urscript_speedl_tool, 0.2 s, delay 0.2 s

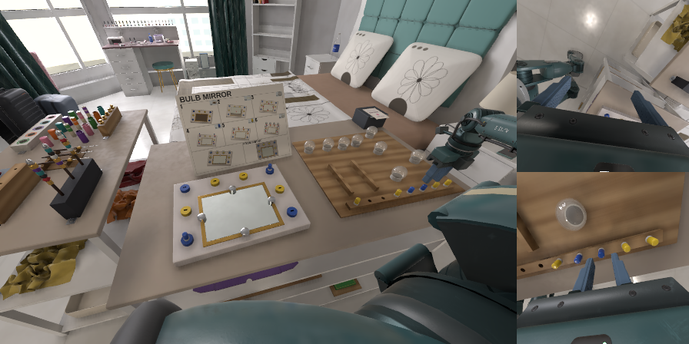R 578 449 468, -1 100 2, 98 0 20, 31. L -413 242 28, 0 100 1, -50 -1 86, 110. Base. Head -26 42. Camera 1328, 0 67 74, 100 0 0

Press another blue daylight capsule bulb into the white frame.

speedl(in_tool([-0.005, -0.009, 0.117, 0.00, 0.00, 0.00]), a=5) # right
rq_move(183) # right
speedl(in_tool([0.000, 0.000, 0.000, 0.00, 0.00, 0.00]), a=5) # left
rq_move(0) # left
set_base([0.000, 0.000, 0.00])
set_head([0.00, 0.00])
